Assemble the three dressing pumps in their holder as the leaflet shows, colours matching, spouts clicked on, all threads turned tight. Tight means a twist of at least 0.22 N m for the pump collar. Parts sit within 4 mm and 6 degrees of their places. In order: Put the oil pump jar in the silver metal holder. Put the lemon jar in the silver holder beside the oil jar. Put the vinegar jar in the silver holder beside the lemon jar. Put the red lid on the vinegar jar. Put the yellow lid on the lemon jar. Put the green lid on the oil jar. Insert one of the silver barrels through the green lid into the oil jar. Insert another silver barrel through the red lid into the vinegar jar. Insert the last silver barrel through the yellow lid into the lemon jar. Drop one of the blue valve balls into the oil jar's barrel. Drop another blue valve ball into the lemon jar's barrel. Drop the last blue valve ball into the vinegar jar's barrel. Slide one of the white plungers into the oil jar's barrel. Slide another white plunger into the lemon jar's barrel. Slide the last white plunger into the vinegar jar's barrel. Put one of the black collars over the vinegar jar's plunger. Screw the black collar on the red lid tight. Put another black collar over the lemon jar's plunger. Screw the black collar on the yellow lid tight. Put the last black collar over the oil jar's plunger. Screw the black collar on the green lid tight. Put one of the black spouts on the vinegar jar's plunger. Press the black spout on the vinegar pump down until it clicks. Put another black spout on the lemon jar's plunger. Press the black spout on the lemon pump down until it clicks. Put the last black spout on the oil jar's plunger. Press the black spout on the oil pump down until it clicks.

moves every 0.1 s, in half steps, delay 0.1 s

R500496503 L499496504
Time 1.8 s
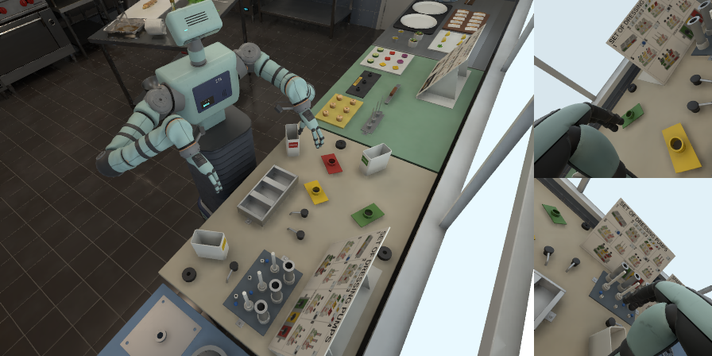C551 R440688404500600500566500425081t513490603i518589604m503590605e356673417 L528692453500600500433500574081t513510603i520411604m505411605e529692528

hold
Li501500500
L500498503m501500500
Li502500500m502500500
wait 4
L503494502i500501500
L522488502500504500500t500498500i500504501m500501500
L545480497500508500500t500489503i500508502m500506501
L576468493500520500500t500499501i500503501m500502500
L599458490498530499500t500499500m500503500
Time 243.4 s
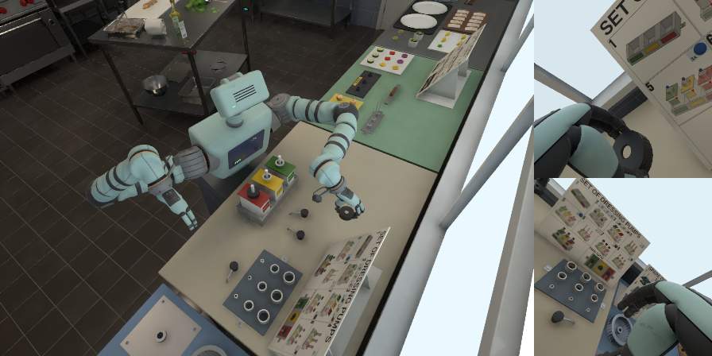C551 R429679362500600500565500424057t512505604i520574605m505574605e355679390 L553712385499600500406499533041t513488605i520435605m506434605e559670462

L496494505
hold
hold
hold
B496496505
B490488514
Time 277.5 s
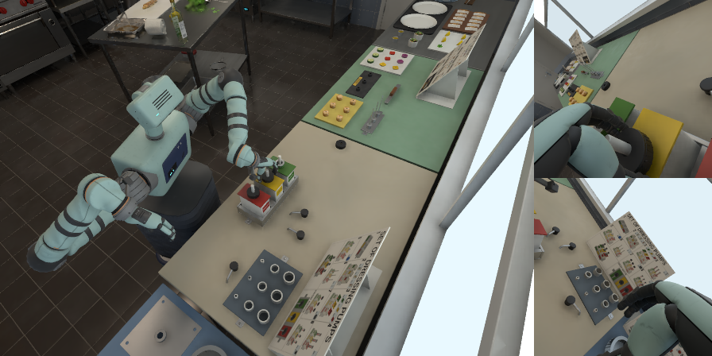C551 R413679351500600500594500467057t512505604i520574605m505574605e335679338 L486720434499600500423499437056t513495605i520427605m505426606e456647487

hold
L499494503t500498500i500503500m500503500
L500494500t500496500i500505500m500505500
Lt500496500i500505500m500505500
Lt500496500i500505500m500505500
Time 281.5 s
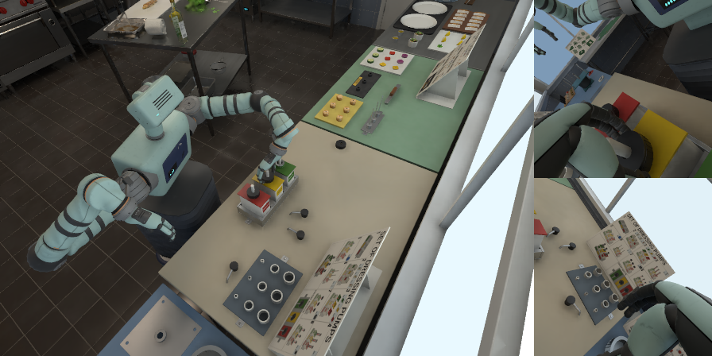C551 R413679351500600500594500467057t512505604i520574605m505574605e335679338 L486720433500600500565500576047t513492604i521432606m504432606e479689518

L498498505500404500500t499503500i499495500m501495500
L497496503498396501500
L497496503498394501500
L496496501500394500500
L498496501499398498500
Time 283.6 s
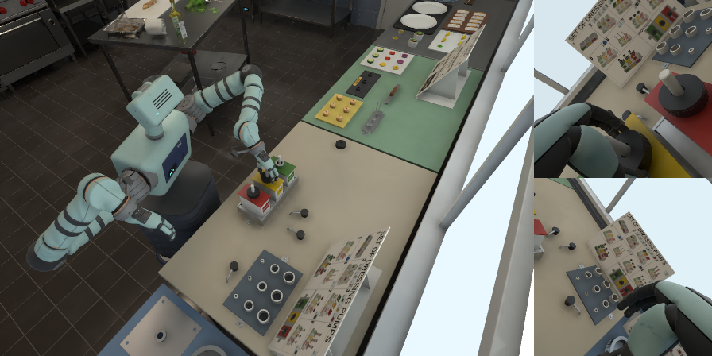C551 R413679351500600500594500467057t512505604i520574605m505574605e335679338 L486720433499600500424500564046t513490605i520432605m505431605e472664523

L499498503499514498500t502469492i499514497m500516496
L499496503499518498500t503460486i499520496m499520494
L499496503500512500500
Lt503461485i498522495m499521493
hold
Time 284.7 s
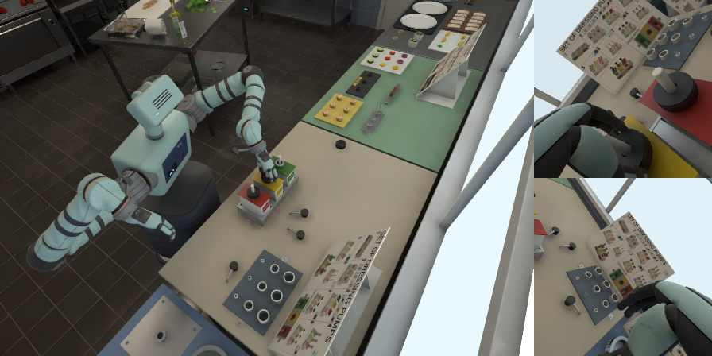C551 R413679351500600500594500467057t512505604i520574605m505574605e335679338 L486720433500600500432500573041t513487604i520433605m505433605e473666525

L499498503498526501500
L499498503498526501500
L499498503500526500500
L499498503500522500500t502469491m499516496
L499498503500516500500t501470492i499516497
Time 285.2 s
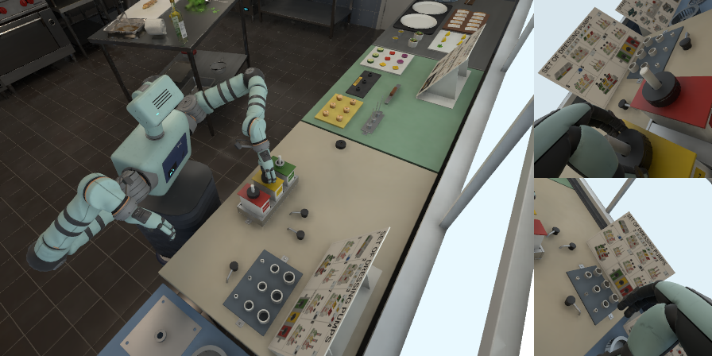C551 R413679351500600500594500467057t512505604i520574605m505574605e335679338 L486720433500600500452500588041t513487604i520433605m505433605e474671528

L499498503500510500500t501469491
L499498503500508500500t501465489i499519496m500518495
L497498503500510500500t502462486i499520495m500519493
L497498503500510500500t502460485i498521495m500520493
L499498503500508500500
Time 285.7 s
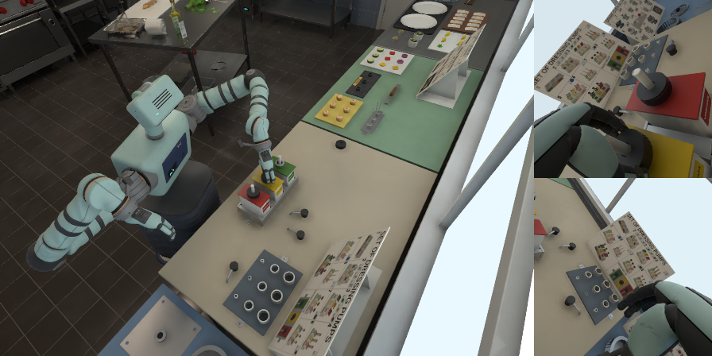C551 R413679351500600500594500467057t512505604i520574605m505574605e335679338 L486720433500600500462500593041t514487604i520433605m504434605e475673529

L499498503500508500500
L499498503500510500500
L499498503500510500500
L499498503500510500500
L499498503499510498500
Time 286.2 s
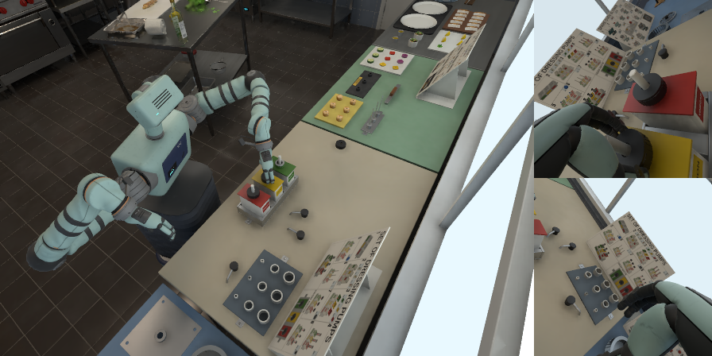C551 R413679351500600500594500467057t512505604i520574605m505574605e335679338 L486720433500600500470500595041t514487605i519433605m504434605e475675529

L497498503498514501500
L497498503498520501500
L499498503500526500500
L497498503500528500500t499460485
L497498503500528500500
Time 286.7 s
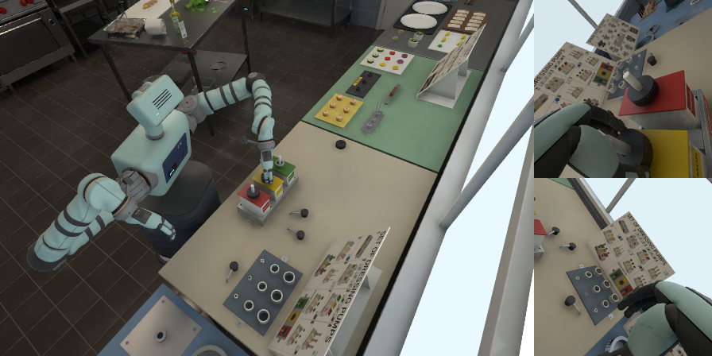C551 R413679351500600500594500467057t512505604i520574605m505574605e335679338 L486720433500600500488500599040t517487604i519433605m503435605e476679529

L497498503500528500500
L497498503500524500500t496461485
L497496503500500500500
L497496503t493461485i500522495m502519494
hold
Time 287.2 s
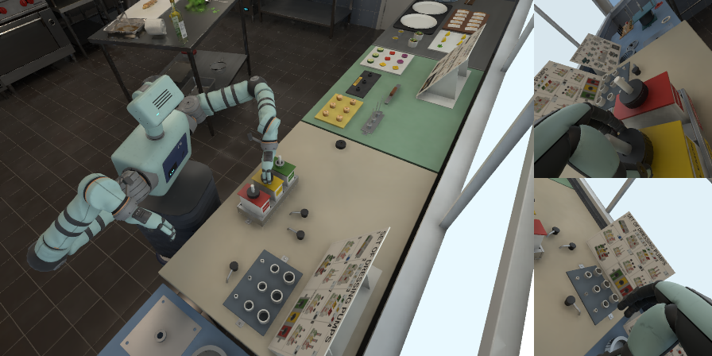C551 R413679351500600500594500467057t512505604i520574605m505574605e335679338 L486720433500600500500500600040t518487604i519433605m503435605e477680529

hold
Lt493461484i499521495m502519493
hold
L497498503500510500500
L497498503500520500500t492461484
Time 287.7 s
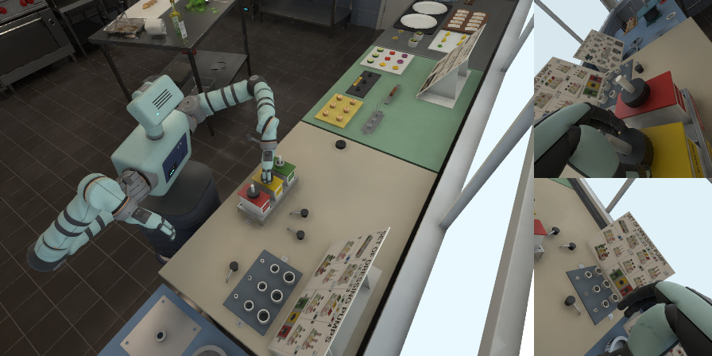C551 R413679351500600500594500467057t512505604i520574605m505574605e335679338 L486720433500600500499500600040t517487604i520433605m504435605e477680529

L497496503500520500500
hold
hold
Lt491461484
Lt495470492i499515498m501514496
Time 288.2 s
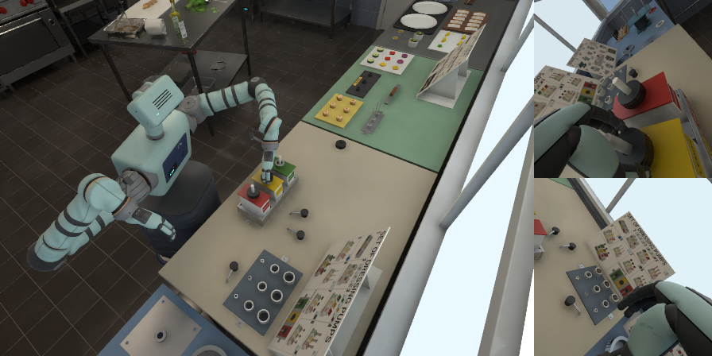C551 R413679351500600500594500467057t512505604i520574605m505574605e335679338 L486720433500600500508500600040t516487604i520433605m504435605e477682528

L497498503500498500500t497491499i500504500m501504499
L497498503500494500500t501500500i500499500m500499500
L497498503500492500500t500501500i500499500m500499500
L497498503500492500500t500501500i500499500m500498500
L497496503500492500500t500502500i500498500m500498500
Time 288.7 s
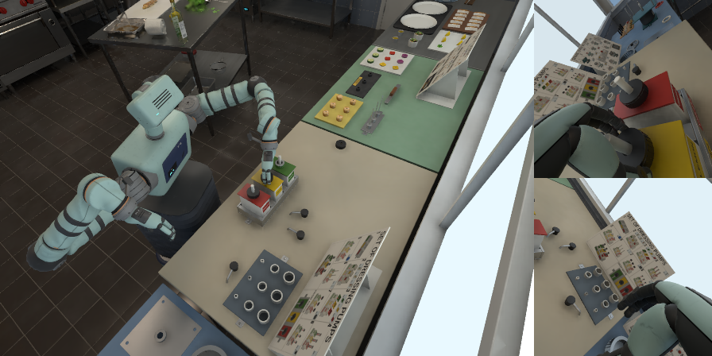C551 R413679351500600500594500467057t512505604i520574605m505574605e335679338 L486720433500600500501500600046t516490605i520431605m504432605e477681529

L499496503500490500500t499507499i500494500m500494500
Lt498508500i500492500m501491500
Lt497505500i500495500m501494500
Lt498501500i500500499m501499500
Lt498499500i500503500
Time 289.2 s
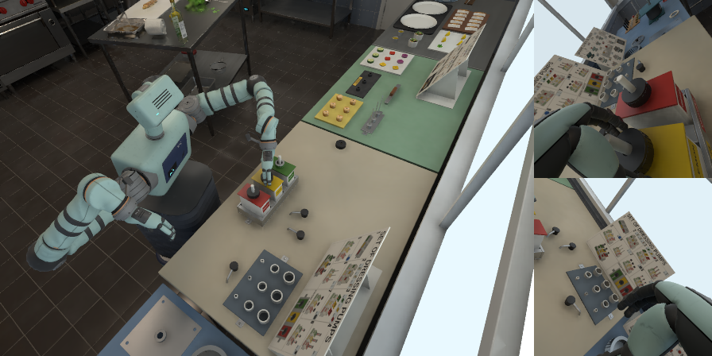C551 R413679351500600500594500467057t512505604i520574605m505574605e335679338 L486720434499600500497500600060t514497604i520424605m505425605e477680529

hold
Lt499500500i500500501
L496484501t500505500i500494500m500495500
L497462503t500505500
L503434507500496500500
L511410511500488500500
L536424531499474498500
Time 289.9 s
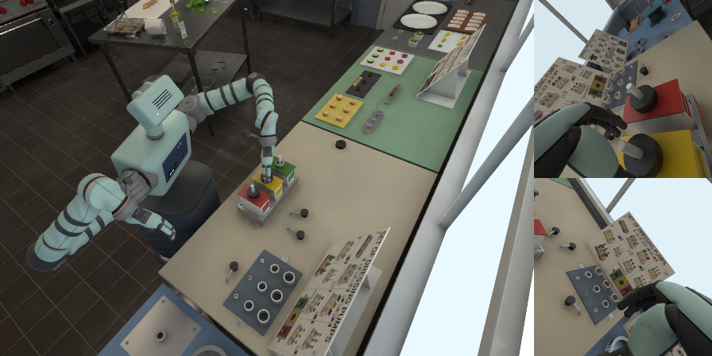C551 R413679351500600500594500467057t512505604i520574605m505574605e335679338 L487710434499600500494500600067t513500604i520420605m505421605e475673529

L570464560499460498500
L592496577500454500500
L598512581500454500500e487500542
L597516580500452500500
L595516580500448500500
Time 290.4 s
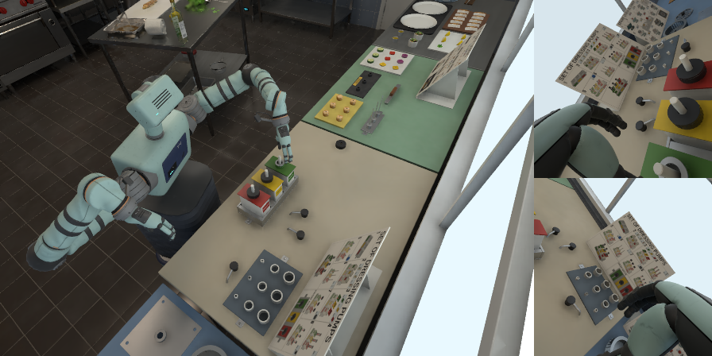C551 R413679352500600500594500467057t512505604i520574605m505574605e335679338 L509704451499600500457500590068t513501604i520420605m505421605e471671541

L595516580501444497500
L595514580501440497500
L594514578502436499500
L597516580502434499500
L594524578501436497500
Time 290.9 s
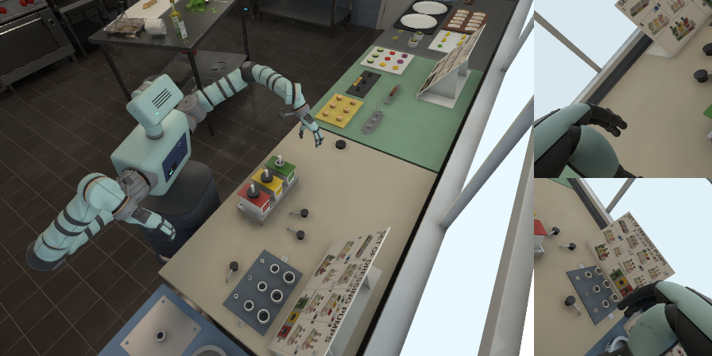C551 R413679351500600500594500467057t512505604i520574605m505574605e335679338 L536709473498600499415499552068t513501604i520420605m505421605e470672543

L591536575501436497500
L589548572503442497500e519518462
L583558568503450497500
L574564561501460497500
L565566554501470497500
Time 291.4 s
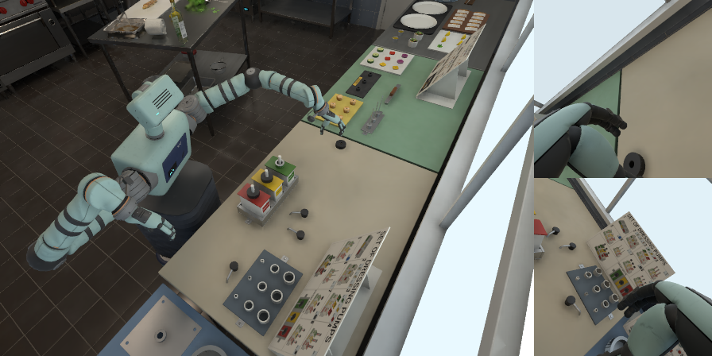C551 R413679351500600500594500467057t512505604i520574605m505574605e335679338 L558720492499600499400499505068t513501604i520420605m505421605e474677536

L552560544501480497500
L539554534501486497500
L529542525503492497500
L520530518503496497500
L508518510501496497500
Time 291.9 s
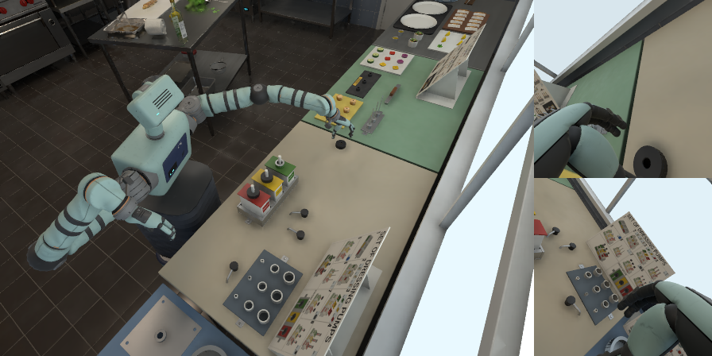C551 R413679352500600500594500467057t512505604i520574605m505574605e335679338 L573736503499600499401499486068t513501604i520420605m505421605e479689524

L501506504
hold
hold
hold
hold
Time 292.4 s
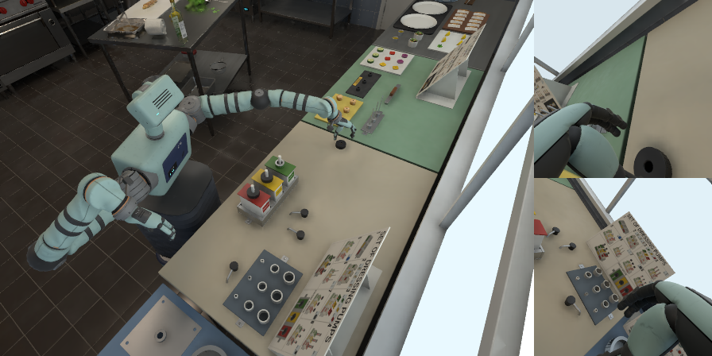C551 R413679351500600500594500467057t512505604i520574605m505574605e335679338 L574738504500600500401500484068t513501604i520420605m505421605e479692521

hold
L493496499
hold
hold
L496500501t500499500
L495510504t500495500i500505500m500505500
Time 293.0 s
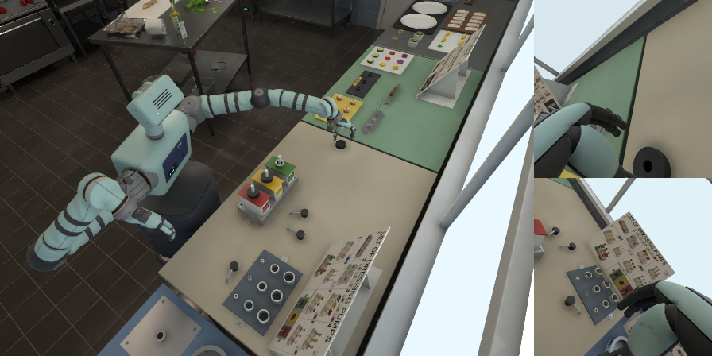C551 R413679351500600500594500467057t512505604i520574605m505574605e335679338 L574738504500600500401500484068t513501604i520420605m505421605e479691522

L492522507
L493534509i500504500
L493542509t500493500i500502500m500503500
L493538505t500499500m500501500
L494526502
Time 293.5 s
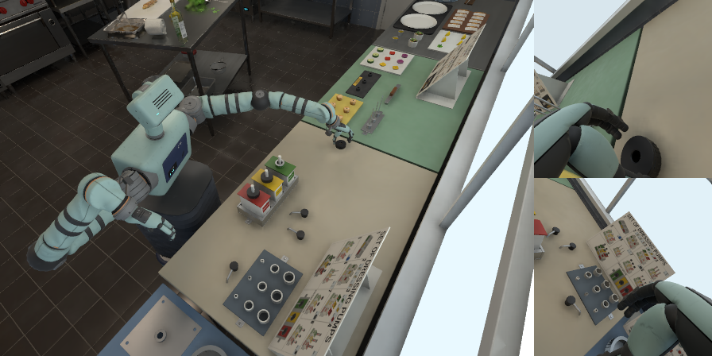C551 R413679352500600500594500467057t512505604i520574605m505574605e335679338 L573747505500600500401500484055t513494604i520425605m505426605e479695524

L496512501
hold
hold
hold
L496484500
L497468497
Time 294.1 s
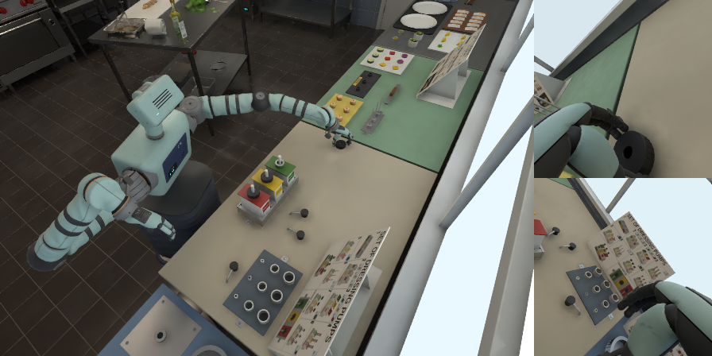C551 R413679351500600500594500467057t512505604i520574605m505574605e335679338 L573750505500600500401500484056t513495604i520426605m505426605e479696524

L499456496
L499452496
L499458496
L499468496
L497482499
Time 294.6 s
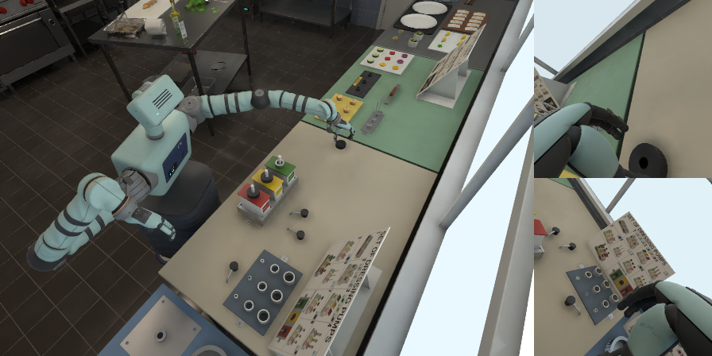C551 R413679351500600500594500467057t512505604i520574605m505574605e335679338 L574739504500600500401500484056t513495604i520426605m505426605e479692522

hold
hold
hold
B502496500
B508485500
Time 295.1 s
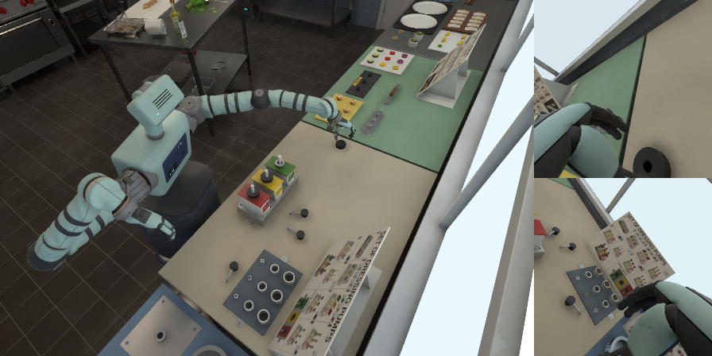C551 R413679351500600500594500467057t512505604i520574605m505574605e335679337 L574738504500600500401500484056t513495604i520426605m505426605e480692521

B514473501
B516468501
L497496486 B514472501
B508484500
hold
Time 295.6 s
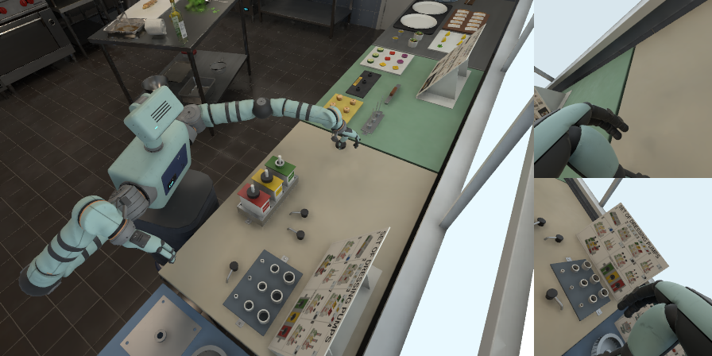C551 R416680333500600501595501467057t512505604i520574605m505574605e337679324 L577739487500600501401500484056t513495604i520426605m505426605e481692507

hold
hold
hold
hold
hold
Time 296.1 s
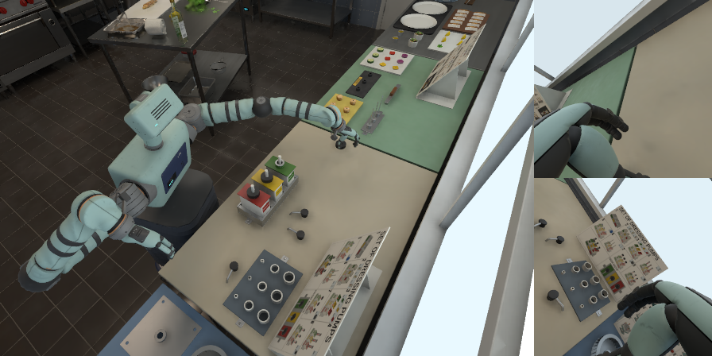C551 R415679336500600500595500467057t512505604i520574605m505574605e337679323 L576739489500600500401500484056t513495604i520426605m505426605e482692506

hold
hold
hold
L491498525t500501500i500499500m500499500
L488498546t500506500i500495500m500494500
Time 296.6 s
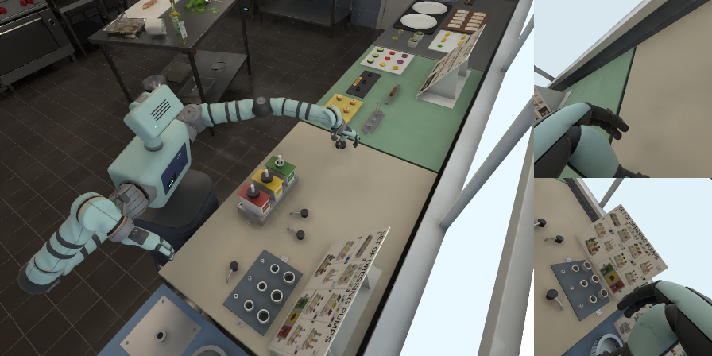C551 R415679336500600500595500467057t512505604i520574605m505574605e337679323 L576738489500600500401500484056t513495604i520426605m505426605e482692507

L485496560
L484496562
L487496553
L489496537
L492496518500498500500
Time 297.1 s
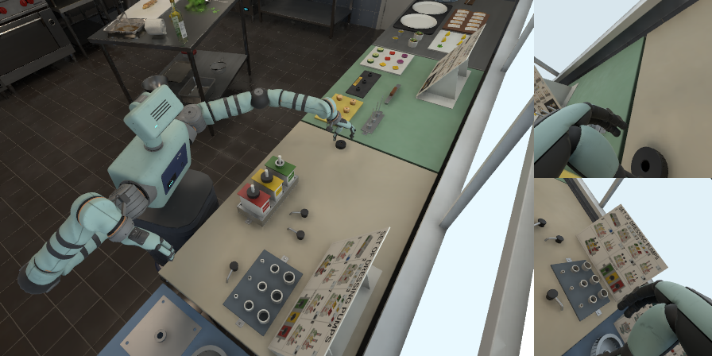C551 R415679336500600500595500467057t512505604i520574605m505574605e337679323 L573738505500600500401500484067t513501604i520421605m505421605e478690522

hold
L498496501
hold
hold
L496510501t500497500i500502500m500503500
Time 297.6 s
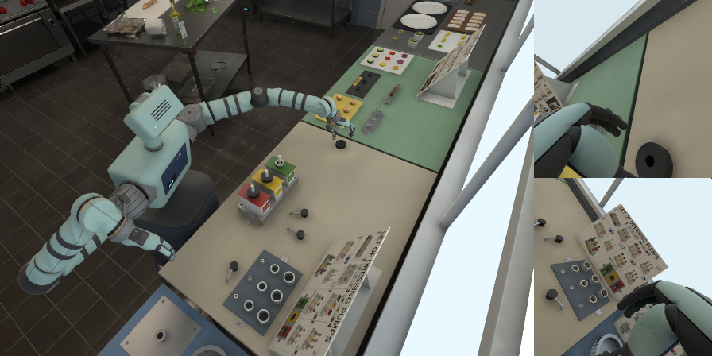C551 R415679336500600500595500467057t512505604i520574605m505574605e337679323 L573738505500600500401500483068t513501604i520421605m505421605e478690522

L496524501t500495500i500504500m500505500
L498536501i500505500
L498542501501500502500t500493500i500503500m500503500
L498536501t500499500m500501500
L496526501
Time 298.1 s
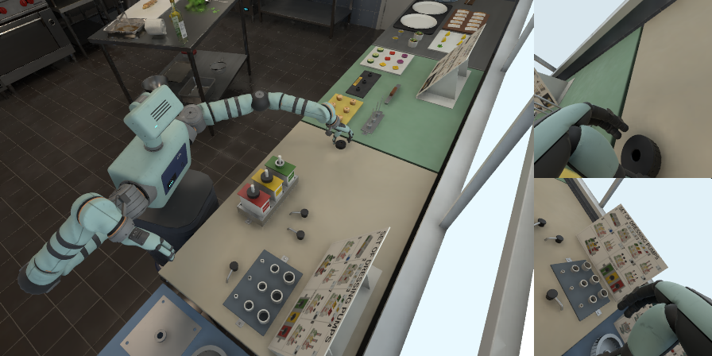C551 R415679336500600500595500467057t512505604i520574605m505574605e337679323 L573748506499600500401499483056t513494604i520426605m505426605e479695521

L496512500
hold
L496496501
hold
Lt500497500i500502500m500503500
Lt500495500i500505500m500505500
L498500501t500495500m500505500
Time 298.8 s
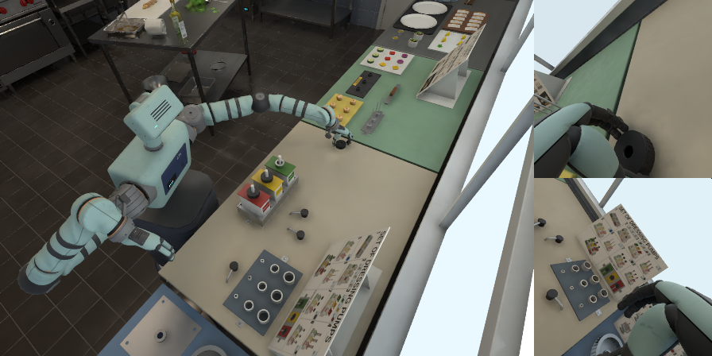C551 R415679336500600500595500467057t512505604i520574605m505574605e337679323 L573750506499600500401499483053t513493604i520428605m505428605e479696521

Lt500495500i500505500m500505500
L496498500t500495500i500505500m500505500
Li500505500m500505500
L496498501t500499500i500501500m500501500
Lt500490499i499503500m500504499
Lt501480497i499508499m500508498
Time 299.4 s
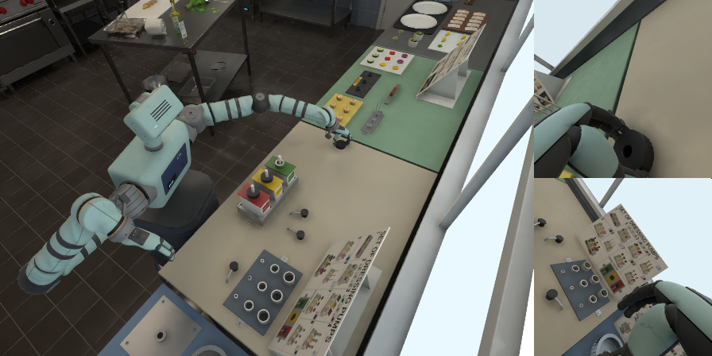C551 R415679336500600500595500467057t512505604i520574605m505574605e337679323 L573751506499600500401500483044t513490605i520433606m505433606e479696521

L496494501t502474495i499512498m500512497
L496474500t502476495
L495450498t502475494i499514497m500514496
L486424493500496500500e494458507
L473406485500494500500i498513498e489442515
L457400474498492501500
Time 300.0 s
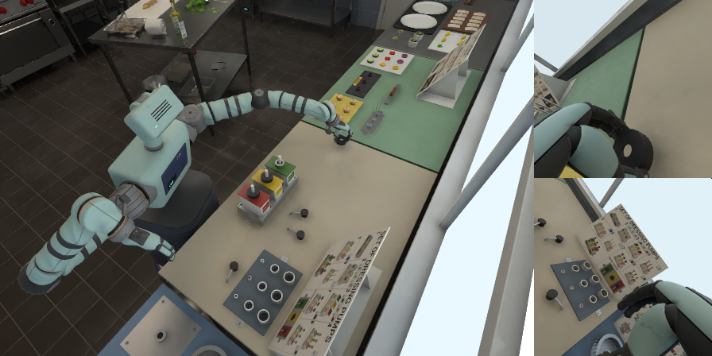C551 R415679336500600500595500467057t512505604i520574605m505574605e337679323 L572738504500600500402500481041t513488604i521434605m505434605e477687525

L444406462498490501500
L433420456501490502500
L426428450501490502500
L421438443499488503500
L415448439499484503500
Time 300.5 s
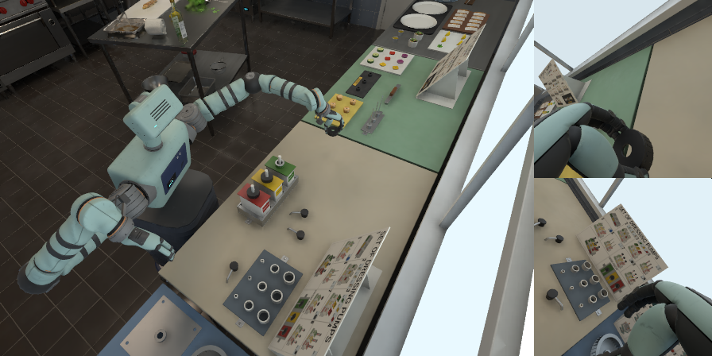C551 R415679336500600500595500467057t512505604i520574605m505574605e337679323 L557718494500600500404500474042t513488604i520434605m505434605e472675531

L411460439499482503500e489458489
L410468437500482504500e491458482
L407476436500480504500e495460472
L407482434499478503500
L407486434501480502500
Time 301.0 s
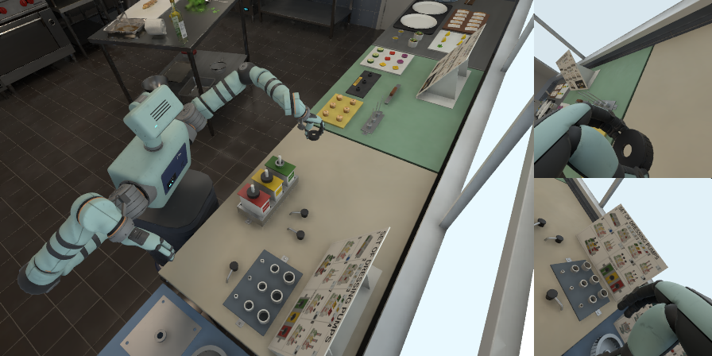C551 R415679336500600500595500467057t512505604i520574605m505574605e338679322 L530708474499600499410499456042t513488604i520434605m505434605e468662527

L407482436501480504500
L411482439500482504500
L417482443499486503500
L429482453501488502500
L444484462501492502500
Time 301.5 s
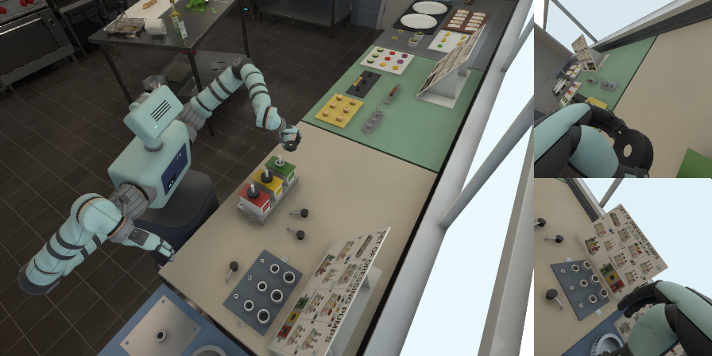C551 R415679336500600500595500467057t512505604i520574605m505574605e338679322 L509704459499600498418498443042t513488604i520434605m505434605e465651517

L458486471499496503500
L471490481
L484494491
hold
hold
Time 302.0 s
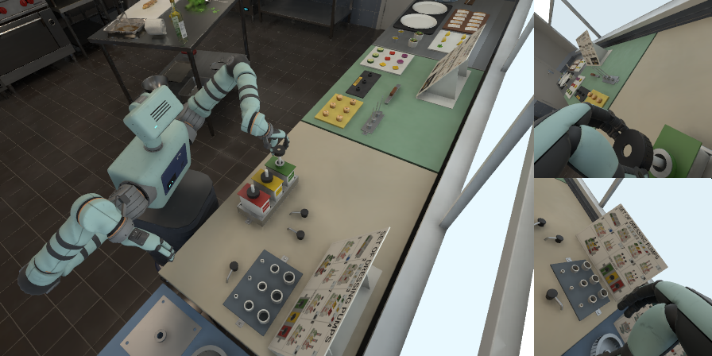C551 R415679336500600500595500467057t512505604i520574605m505574605e338679322 L499702451498600498420498440042t513488604i520434605m505434605e462645510

hold
hold
L499498503
L501498504
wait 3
L497514503499498498500
